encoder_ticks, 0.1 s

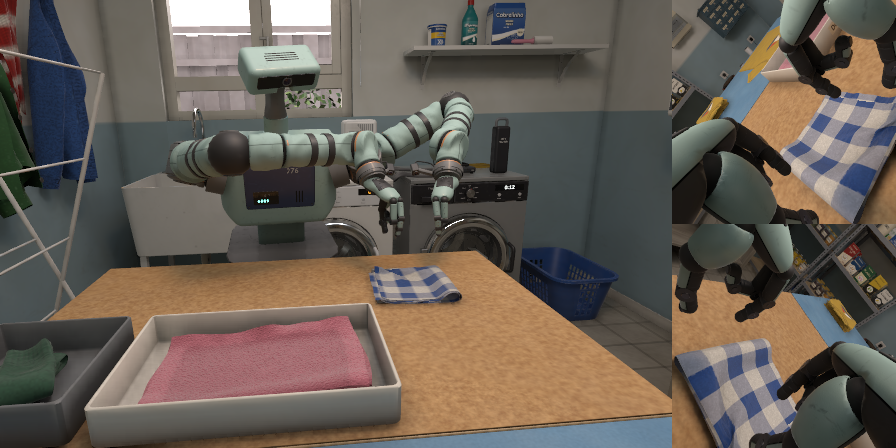R joints 120 5 -73 88 92 -111 130, 437 218 921, 9 3 -100, 96 25 10, 23, tips 13 15 104, 13 64 105, 5 37 62. L joints 61 124 -49 134 108 -33 23, 451 320 920, 9 -4 -99, -90 42 -10, 23, tips 12 -15 104, 13 -64 105, 6 -37 62. Torso joints 129. Base. Camera 1259 -41 1161, -95 16 -25, 17 98 -2
3412,2111,1215,3054,3094,789,3522,23,13,15,104,13,64,105,5,37,62,2743,3458,1485,3576,3275,1677,2315,23,12,-15,104,13,-64,105,6,-37,62,129,0,0,2048

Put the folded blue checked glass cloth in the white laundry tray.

3412,2107,1215,3049,3094,789,3520,22,13,15,104,13,64,105,5,37,62,2743,3459,1481,3574,3280,1681,2306,23,12,-15,104,13,-64,105,5,-37,62,129,0,-24,2051
